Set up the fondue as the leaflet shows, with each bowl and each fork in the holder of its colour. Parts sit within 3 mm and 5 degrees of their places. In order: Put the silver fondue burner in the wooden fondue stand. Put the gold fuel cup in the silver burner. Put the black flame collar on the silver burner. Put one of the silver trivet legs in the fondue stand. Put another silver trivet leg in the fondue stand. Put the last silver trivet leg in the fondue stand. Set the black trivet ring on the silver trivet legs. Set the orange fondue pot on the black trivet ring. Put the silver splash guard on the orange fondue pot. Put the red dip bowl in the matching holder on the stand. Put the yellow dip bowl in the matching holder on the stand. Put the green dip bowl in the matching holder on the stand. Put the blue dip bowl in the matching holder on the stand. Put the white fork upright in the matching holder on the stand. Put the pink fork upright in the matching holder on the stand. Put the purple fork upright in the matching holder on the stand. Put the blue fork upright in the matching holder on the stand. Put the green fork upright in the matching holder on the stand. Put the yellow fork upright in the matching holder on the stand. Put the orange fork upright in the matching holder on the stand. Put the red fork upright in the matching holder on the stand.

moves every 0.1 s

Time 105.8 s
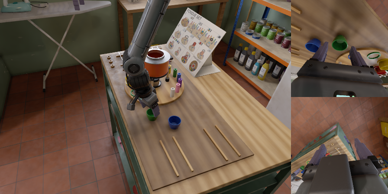C541 R402606585500600500505500600094e490567605 L509667420523595520433500575070e519529414

L505519507
L504518505
L504516504
L503514503
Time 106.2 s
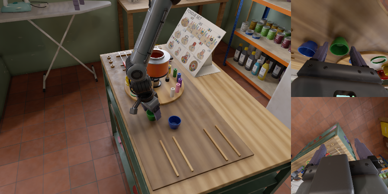C541 R403606585500600500505500600094e490567605 L512675422523595520433500575070e519536417

L502509501
L500503500
hold
L500500500500499500493
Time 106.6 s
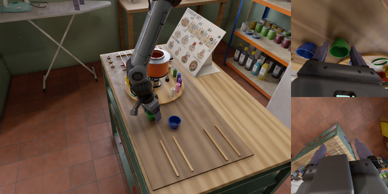C541 R403606585500600500505500600094e490567605 L512676422523595520433500575070e519539419

hold
hold
hold
L500500500500500500493
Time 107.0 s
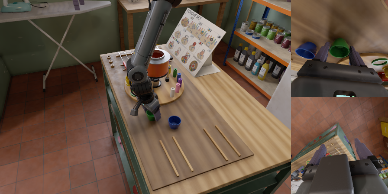C541 R403606585500600500505500600094e490567605 L512676422522595520433500574058e519539419

hold
L500500500500500500493
hold
hold
hold
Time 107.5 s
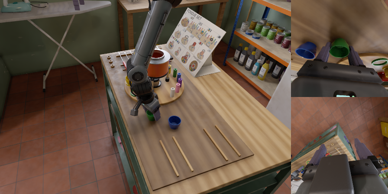C541 R403606585500600500505500600094e490567605 L512676422522595520433500574057e519539419

L500490500
L499481501
L497480503
L495485510
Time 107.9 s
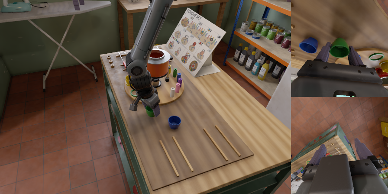C541 R403606585500600500505500600094e490567605 L511669424522595520433500574057e520532415

L490489522
L484490532
L478489543
L475488550
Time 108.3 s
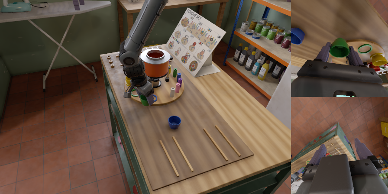C541 R403606585500600500505500600094e490567605 L503664439522595520433500574057e519530414

L474488551
L476489548
L479493540
L484498530
